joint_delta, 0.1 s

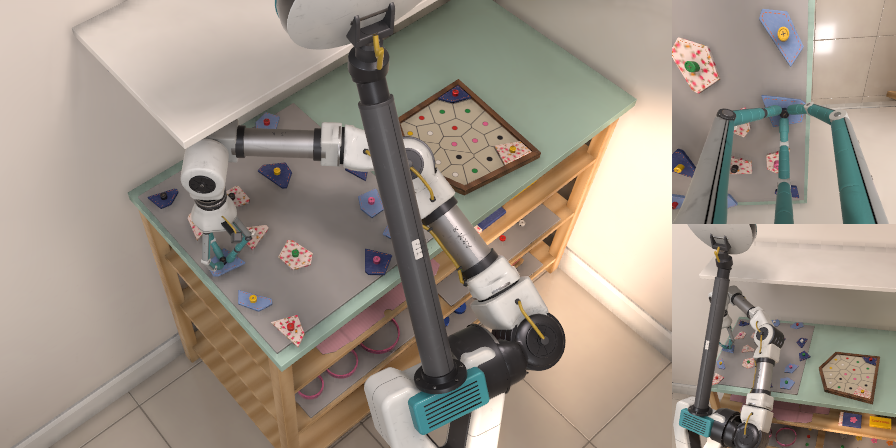R joints 154 -8 -106 57 -54 91 171, 643 215 37, 0 0 -100, 34 94 0, 10, tips 0 -11 199, 10 6 199, -10 6 199. Torso joints 15. Base. Camera -278 423 1445, 52 -26 -81, -45 -89 0

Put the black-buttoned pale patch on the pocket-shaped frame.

R516548506537501512501490t500507498i491494496m509494496 B500500500
